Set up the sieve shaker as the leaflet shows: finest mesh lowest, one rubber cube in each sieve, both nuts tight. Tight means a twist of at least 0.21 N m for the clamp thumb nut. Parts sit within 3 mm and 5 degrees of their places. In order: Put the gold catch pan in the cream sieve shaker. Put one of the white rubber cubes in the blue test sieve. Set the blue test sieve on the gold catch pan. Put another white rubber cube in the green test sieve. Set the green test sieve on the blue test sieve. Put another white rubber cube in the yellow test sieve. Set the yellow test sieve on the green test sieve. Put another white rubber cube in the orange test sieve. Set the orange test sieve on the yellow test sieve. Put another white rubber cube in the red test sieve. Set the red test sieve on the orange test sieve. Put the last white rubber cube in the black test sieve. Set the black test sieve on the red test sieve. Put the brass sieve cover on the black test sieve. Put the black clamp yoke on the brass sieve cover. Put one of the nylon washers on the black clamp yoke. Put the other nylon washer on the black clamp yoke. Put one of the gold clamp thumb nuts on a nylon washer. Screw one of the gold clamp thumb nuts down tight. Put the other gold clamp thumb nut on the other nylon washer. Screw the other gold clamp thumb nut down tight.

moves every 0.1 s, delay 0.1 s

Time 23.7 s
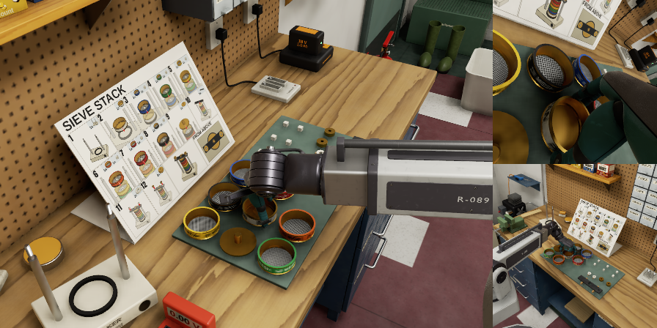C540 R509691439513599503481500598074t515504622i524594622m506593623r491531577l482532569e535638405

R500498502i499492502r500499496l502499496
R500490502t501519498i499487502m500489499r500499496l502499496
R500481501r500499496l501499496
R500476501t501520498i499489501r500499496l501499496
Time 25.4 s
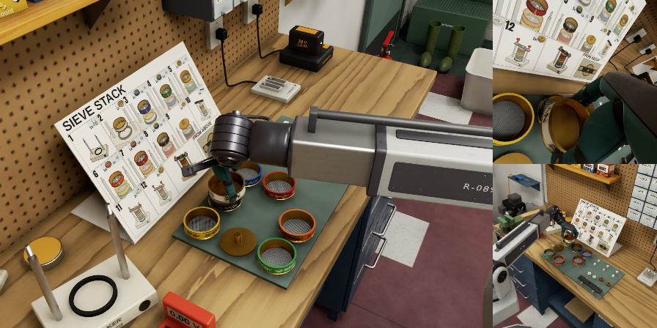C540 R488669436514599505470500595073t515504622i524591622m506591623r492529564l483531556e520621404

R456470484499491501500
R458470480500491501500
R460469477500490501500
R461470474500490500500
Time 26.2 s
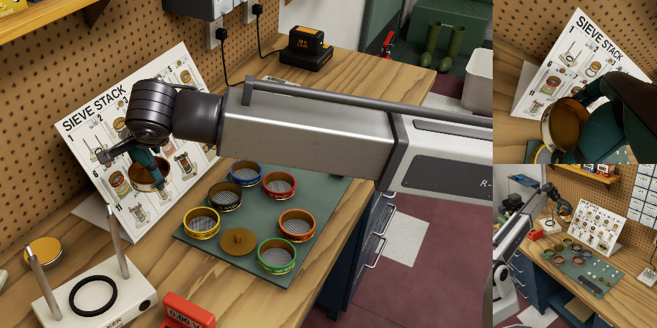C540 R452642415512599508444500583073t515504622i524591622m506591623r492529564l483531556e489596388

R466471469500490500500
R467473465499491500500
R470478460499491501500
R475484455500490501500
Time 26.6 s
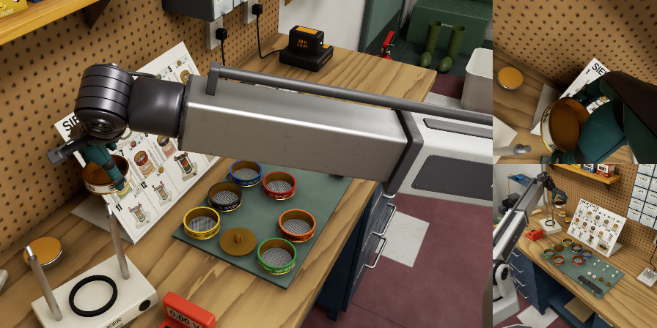C540 R438631400511599509433501574073t515504622i524591622m506591623r492529564l483531556e479587377

R479492452500490501500
R484509457499492500500
R488527466499494500500
R493542481
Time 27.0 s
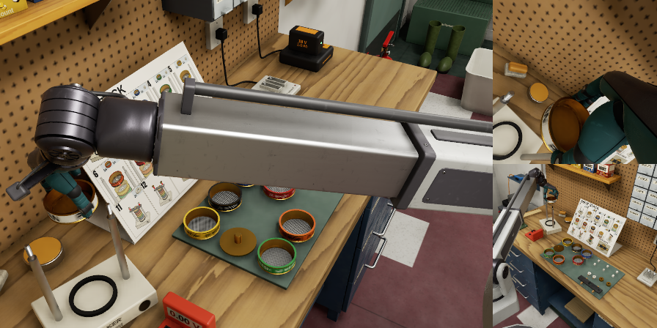C540 R431634382510599511425501566073t515504622i524591622m506591623r492529564l483531556e474589363

R498552494
R501555501
R501555502
R500555502
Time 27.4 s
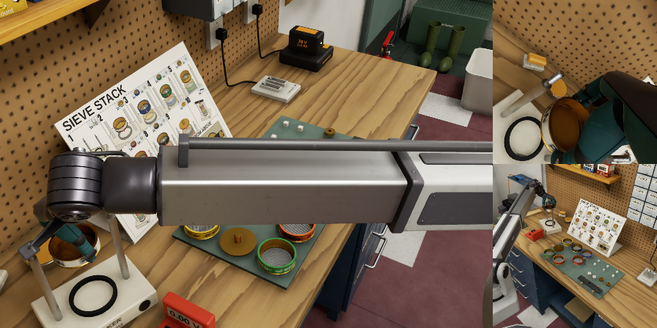C540 R430654380510599511424500565073t515504622i524591622m506591623r492529564l483531556e474604361

R500552501
R501542501
R501529501
R501516501
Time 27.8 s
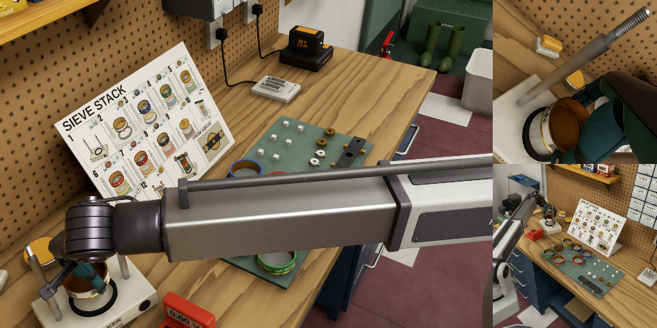C540 R430675380510599510424501565073t515504622i524591622m506591623r492529564l483531556e474625361

hold
R500500501500499500500
hold
hold
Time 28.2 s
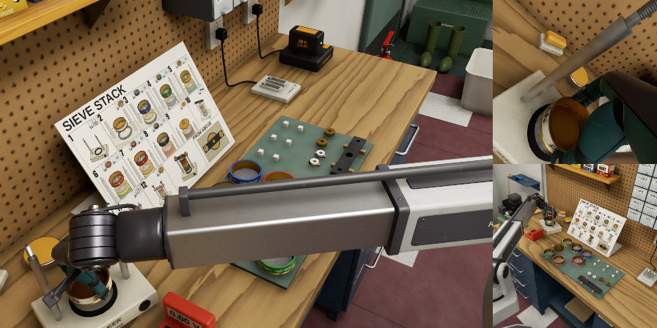C540 R430677380510599511424500564073t515504622i524591622m506591623r492529564l483531556e474626361

R501504501499500501500t502521499i499492501r500500498
R502509501
R502510501
R501507501499500500500
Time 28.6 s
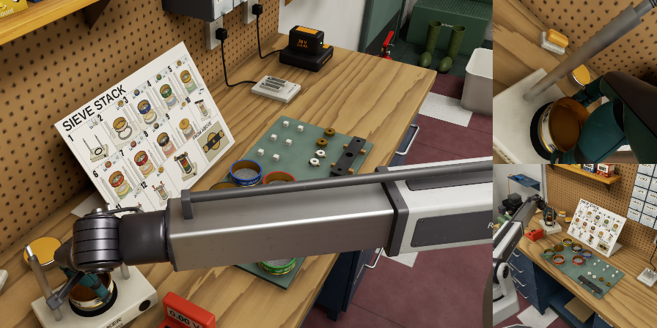C540 R431680380509599510424500564073t515503622i524591622m506591623r492529564l483531556e475629362

R500506501
R500505501
hold
hold
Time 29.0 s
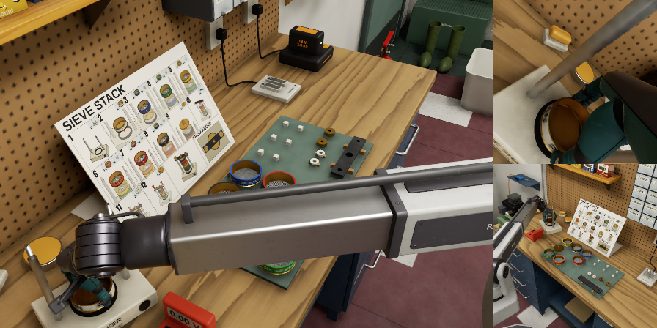C540 R431682380509599509424501564073t515503622i524591622m506591623r492528564l483531556e475630362

R500500501
hold
Rt501517499i499495501m500494500r500500499
Rt500506500i500498500m500498500r500500499
Rt500499500i500501500m500501500r499500500
Rr499500500
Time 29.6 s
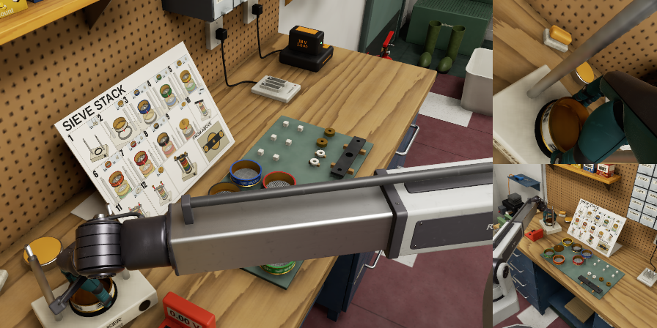C540 R431682380509599509424501564074t515503622i524592622m506591623r492529564l483531556e475631362

Rt500499500m500501500r500500499
Rt500499500i500501500m500501500r501500500
Rt500497500i500503499m500503500l500500501
Rt500493500i500506498m500506500r500500503l500499504
Rt500495500m500506500r499501506l500499507
Ri500503500l500500506
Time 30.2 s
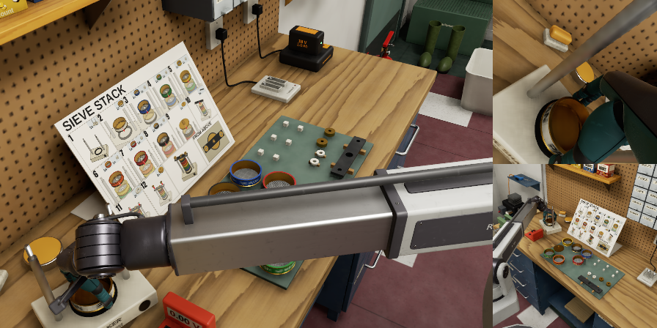C540 R431682380509599509424501564085t515497622i524597621m506596623r493528566l483531558e475631362

R500498501t500499500i500502500m500503500r499502509l500501509
R500492501t500497500i500503499m500504500
R500485501r499502506l500501505
R501477501
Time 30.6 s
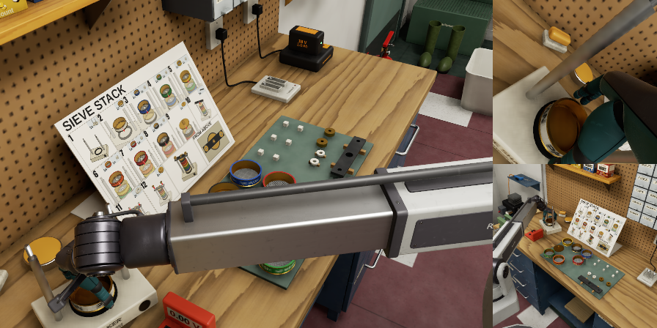C540 R431679380509599509424501564093t515493622i524601620m506602623r491531576l482531568e475628362

R501472501l500501502
R500475501l500501502
R499481501l500501502
R500490502
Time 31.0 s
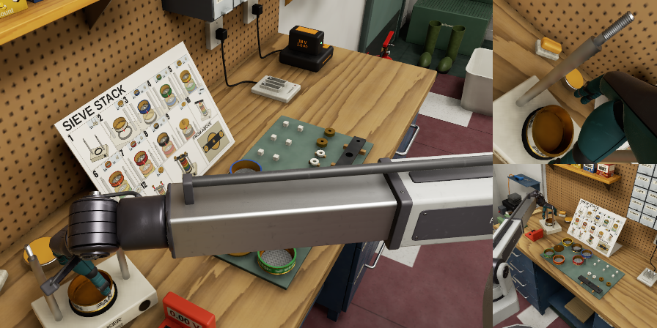C540 R431669380509599509424501564093t515493622i524602620m506602623r491532578l482532569e475619362

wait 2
Rl500500501
hold
Ri499500500m500495500
Rt500499500i496501500m499475498
Rt500498500i494501499m499449484
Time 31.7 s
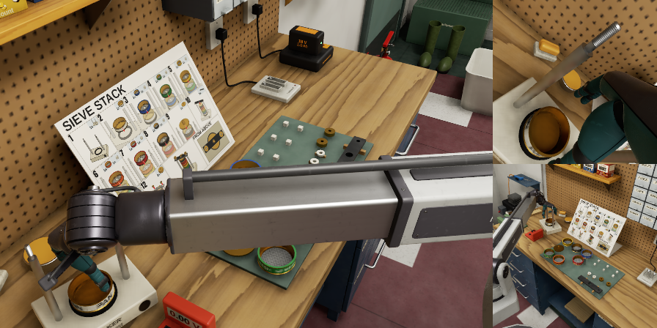C540 R431669380509599509424501564093t515492622i523602620m506599623r491532578l482532570e475619362

Rt500498500i493502499m500444468
Rm501463470
Rm501485483
Rm501494492
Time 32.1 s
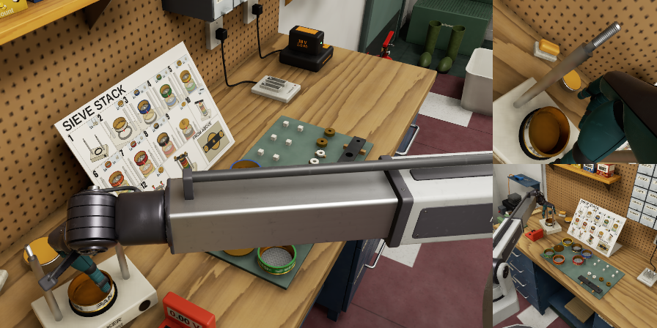C540 R431669380509599509424501564067t515490622i516603619m506541594r491532578l482532570e475619362

Rm500496494
R500497501t500501500i500498501
R500487501t500505500i500495502
R500474501t500508500i500492502
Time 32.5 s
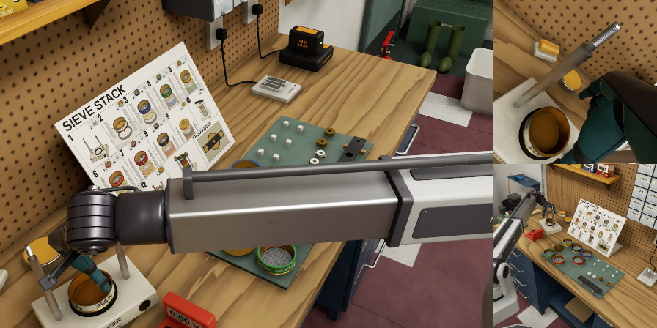C540 R431668380509599509424501564064t515491622i516603619m506536587r491532578l482532570e475617362

R500459501t500510500i500491503
R500450501t500511500i500490502
R500445501t500511500
R501444503t500511500i499493501
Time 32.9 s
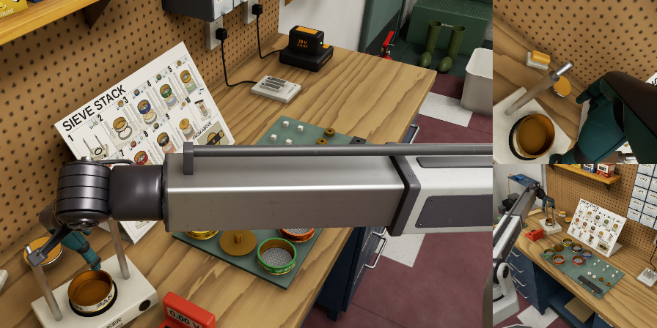C540 R431653380509599509424501564049t515501622i516593621m506536587r491532578l482532570e475605362

R508451513t500509500i499492501
R517462525t500507500i500490501
R525480537500499500500t500505500i500489501
R530496544500498500500t500504500i500489500
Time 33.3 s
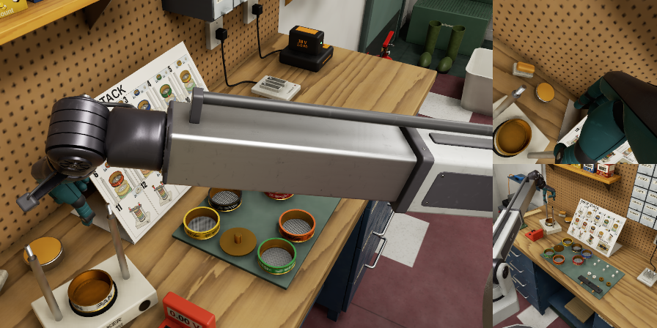C540 R435631386508599509423501564030t515513622i515581623m506536587r491532578l482532570e481586370

R532506547500498500500t500504500i500490500
R532510547500498499500t500506500i500494500
R532515547500498499500t500507500i500495500
R531518545500498500500t500507500
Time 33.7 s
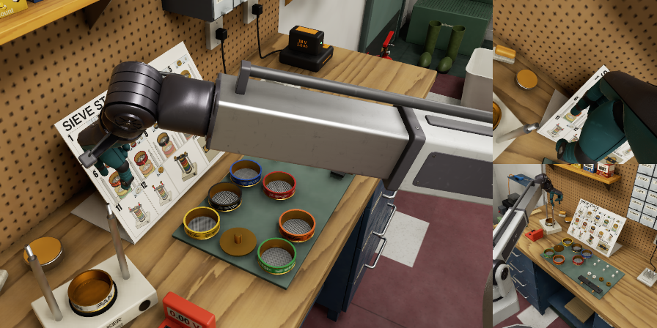C540 R447633403508599509422501562020t515518622i515571623m506536587r491532578l482532570e492589383

R531520544501498500500t500504500
R530522544t500505500i500499500
R530524545500499500500t500504498i500495499m500500499
R530523544500499500500t500503500i500499500m500501500
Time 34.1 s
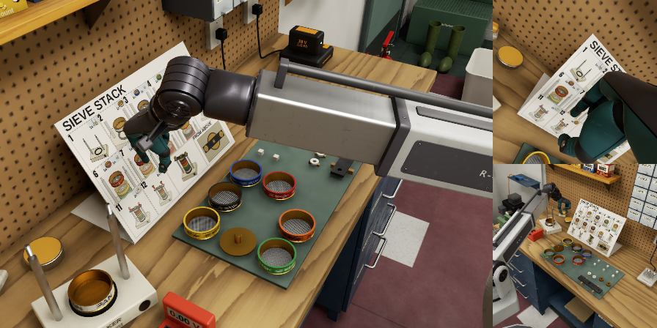C540 R462643423508599510420500560011t515526622i515568623m506536587r491532578l482532570e508599402

R531523544501498500500t500501500i500501500
R530523543m500500501
R530522543500498499500
R530523543
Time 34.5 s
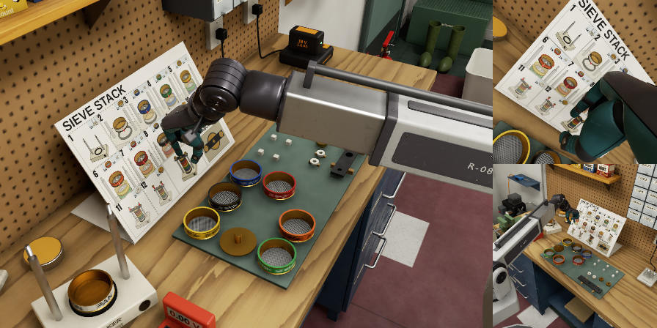C540 R475653441507599511418500558010t515527622i515568623m506537587r491532578l482532570e521607417

R530523544500498500500
R530523544
R530523543501499500500
R531523543501499500500
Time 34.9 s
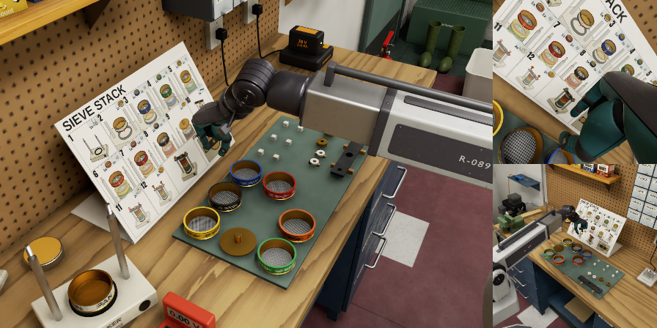C540 R487663459507599511417500555010t515527622i515568623m506536587r491532578l482532570e532615432

R530523543500498500500
R530524542500498500500
R530524543500498500500
R530524543
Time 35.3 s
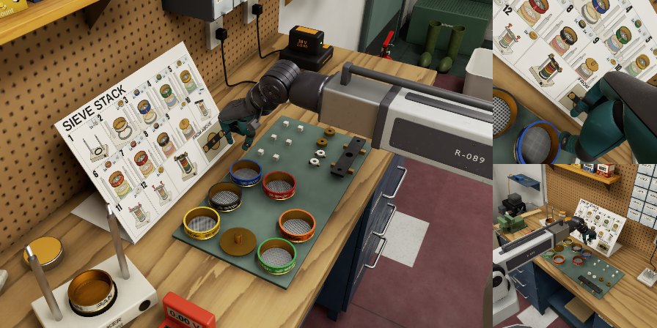C540 R500673476507599511415500553010t515527622i515568623m506536587r491532578l482532570e544624447

R529523542501499499500
R527522539501498499500
R522519532
R515514522
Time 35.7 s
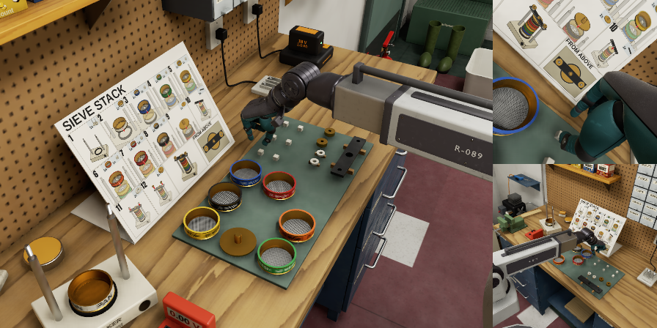C540 R512682493507599512414500551010t515527622i515568623m506536587r491532578l482532570e553631460

R507508511
R503503504
hold
hold
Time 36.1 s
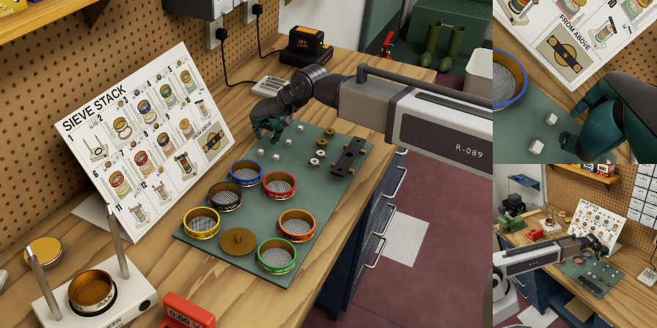C540 R515685497507599512414500551010t515527622i515568623m506536587r491532578l482532570e554633462

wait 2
R499500500
hold
R499500500
hold
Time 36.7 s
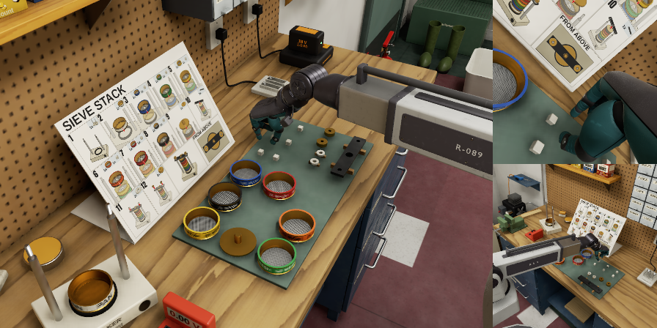C540 R515685497507599512414500551010t515527622i515568623m506536587r491532578l482532570e554633462

hold
hold
R495509498500500501500
R490517495500501501500
R491520496
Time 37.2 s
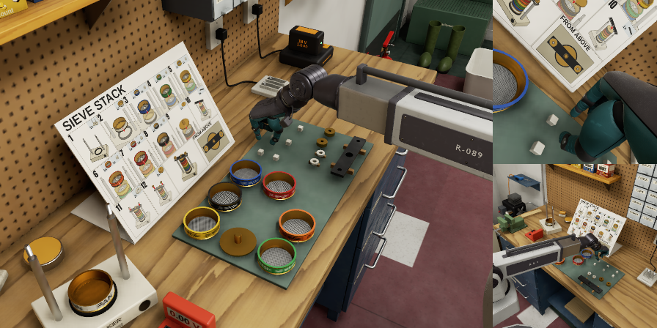C540 R514687496507599512414500551010t515527622i515568623m506536587r491532578l482532570e553636461

R495518499
R498512500
hold
hold
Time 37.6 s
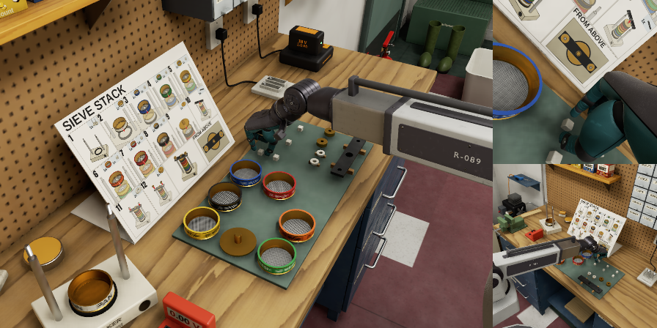C540 R512693495507599512414500552010t515527622i515568623m506536587r491532578l482532570e551640461

Rt500503500i500497500
Rt500506500i501494499
hold
Rt500505500
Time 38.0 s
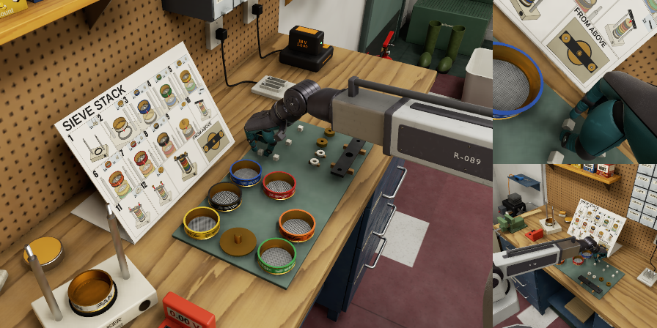C540 R512693495507599512414500552003t515532622i516563622m506536587r491532578l482532570e551640461

Rt500504500i499500500
Ri500497500
Rt500503499i499503501m500500499
Rt500508497i500497499m500499496r500499496l501499498
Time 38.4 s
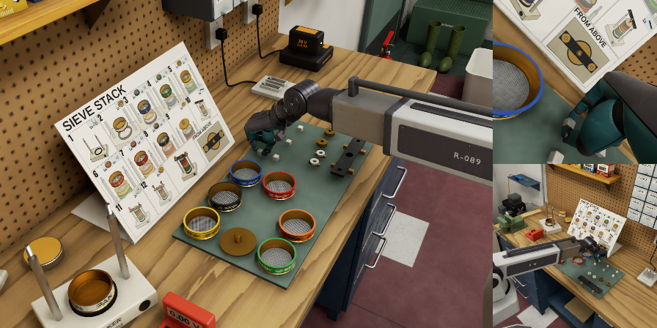C540 R512693495507599512414500552000t515535622i516562622m506536587r491532578l482532570e551640461

Rt501509496i501496499m500498496l502499496
Rt501509497i501493498m500498496r500499496
Rt501507498i501493499m501498496r500499496l502500496
Rm501498496r500499496l501499496
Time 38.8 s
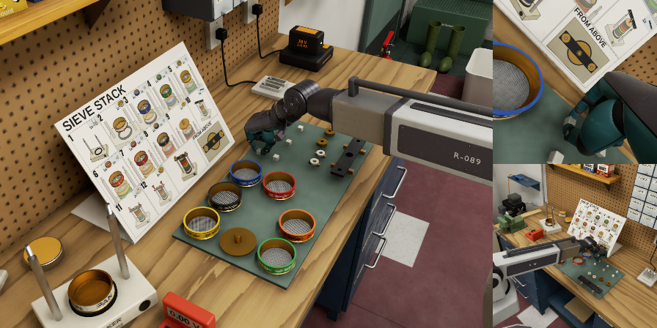C540 R512693495507599512414500552000t515539621i516563622m506534583r491531575l483531565e551640461

Rm500499496r500499496l501499496
R500498501t500508498i501492498m500499496r500499496l501499496
R500488500t501509497i501492498m500499496r500499496l501500497
R499478499500501500500m500499496r500499496l500500497
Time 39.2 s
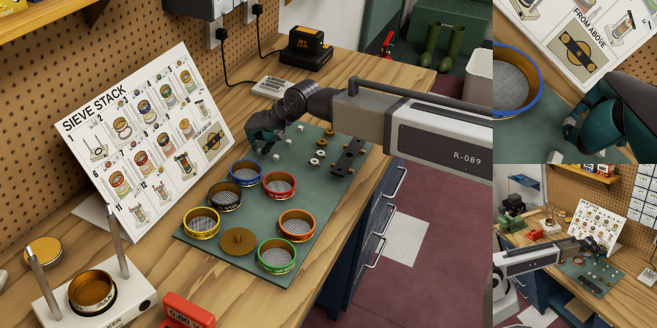C540 R512693495507599512414500552000t515538622i516562622m507533579r491529571l484530561e551640461

R497476493500506500500m500499496r500499496
R496482487500512500500m500499496r500500496l500501498
R494490482500517500500m500499496r500500496
R493496480500519499500
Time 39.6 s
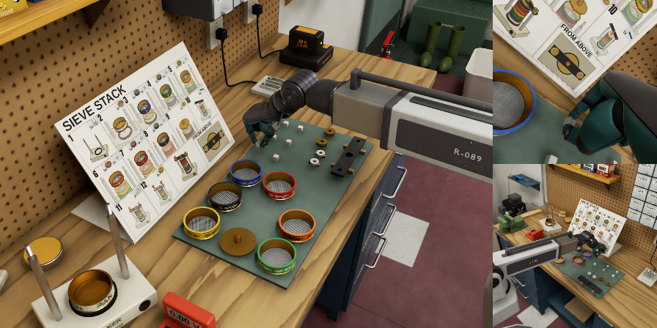C540 R511684491508599511421499561000t515539622i516562622m507532574r492529567l483531557e550633456

R493499479500520499500m500500497r500500496
R493500478500520500500
R493501478500520500500
R493501479500520499500
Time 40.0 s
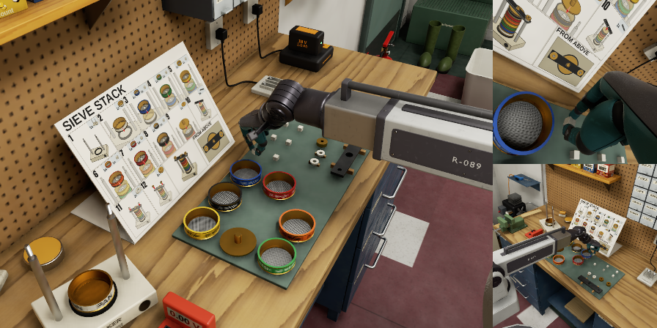C540 R507684480511599508445500583000t515539622i516562622m507532571r492529564l483531556e541632441

R494500480500519499500
R494500481500518500500
R495503485500515500500
R496505490500510499500
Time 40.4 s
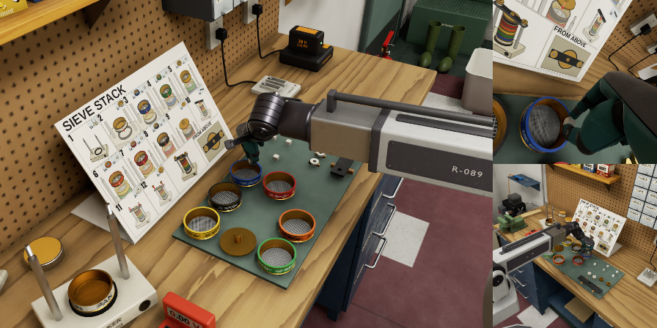C540 R505684472513599505468499595000t515539622i516562622m507532571r492529564l483531556e533632433

R498504495
hold
hold
hold
hold
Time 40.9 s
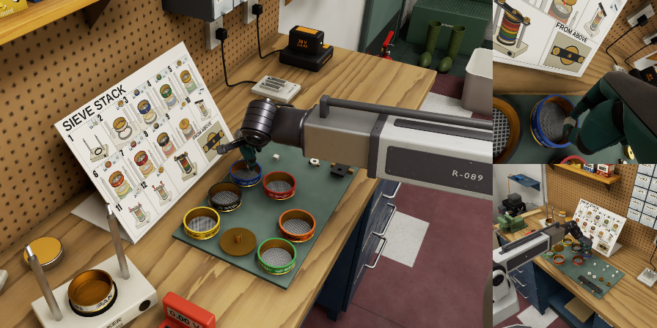C540 R504685471514599504472500596000t515539622i516562622m507532571r492529564l483531556e531633431

R497504502499503501500
R493508503499505501500t501508498i501494499r500500499
R493511503500504500500t501507498m500500501r500501499l501500502
R495512502500502500500i501494499l501500503
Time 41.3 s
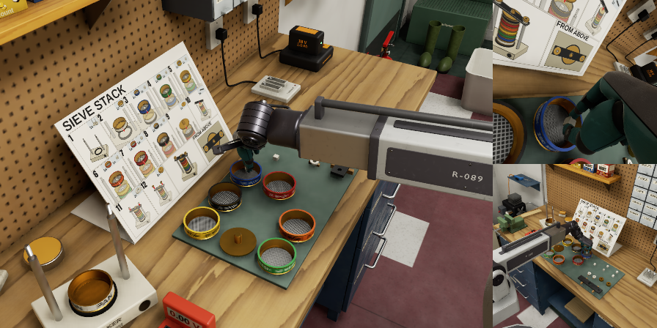C540 R502688471513599503476500597000t515539622i516563622m507532571r492529565l483531556e528635432

R498513501t501506498m500501502r500501500
R499512501m500501502l500500503
R500507501t501506498i500495499
R500503501t500504498i500496499m500500501r499500500
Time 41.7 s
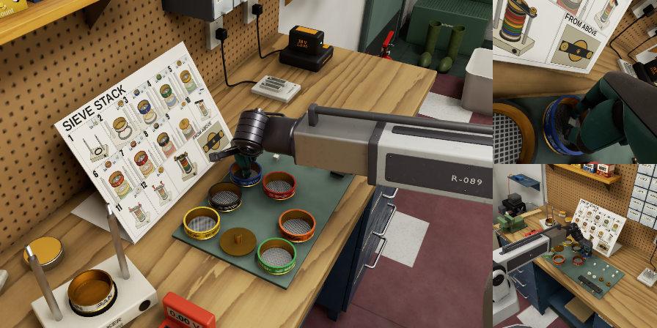C540 R502692471513599503477500597000t515539622i516563622m507533573r492530566l483531558e527639432

Rt500502500i500499500m500499500r500500499l501500500
Rt500500499i500501500m500500499r500500499l501500499
Rt500499500m500500499r500500499
Ri500501500
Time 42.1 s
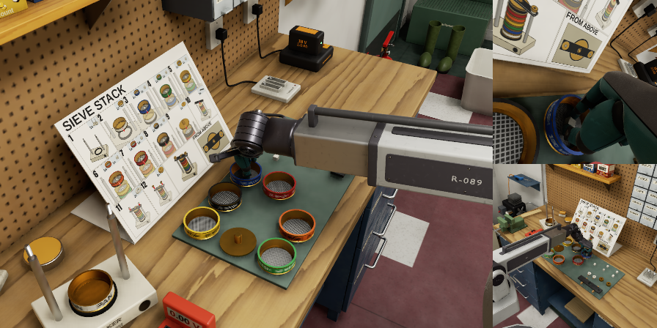C540 R502693471513599503477500597000t515537622i516564622m507533573r492530566l483531558e527639432

Rt500499500i500501500
Rt501497500i500503500
Rt501496500i500504501
Rt500495500i500503500m500501503r500500503l500500503
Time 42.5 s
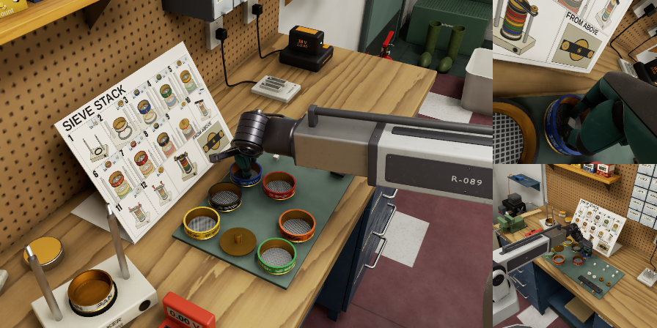C540 R502693471513599503477500597000t516535622i516566623m507533573r492530566l483531558e527639432

Rt500495500i500501500l500500505
R500498501t499496500m500500508l499501509
R499490502t499494500i499503500m500501506r499500503
R499482504t500493500i500504500r499501503
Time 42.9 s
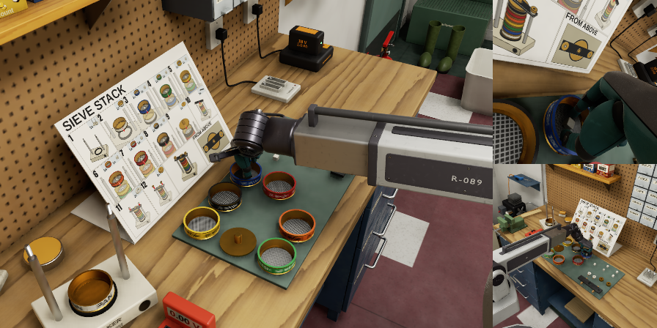C540 R502692471513599503477500597005t515530622i516567623m507533578r492530570l482531564e527639432

R499479503i499503500m500501503r499501503
R499481502i500502500m500501503r500501503l501501502
R500488501t500499500r500501503l501501502
R500495501m499501503r500501503l501501502
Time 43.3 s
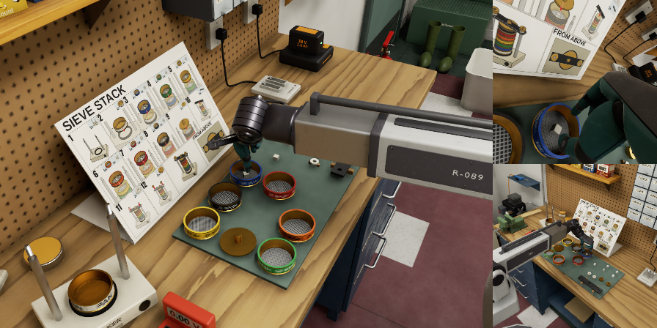C540 R501684472513599503477500597014t515524622i515571623m507535583r492531574l482532567e527632433

Rm499501503
Rr500500502l500500502
Rm500501502
Rt500497501i500505501m500502505
Rt500487502i502515500m499514521l501500501
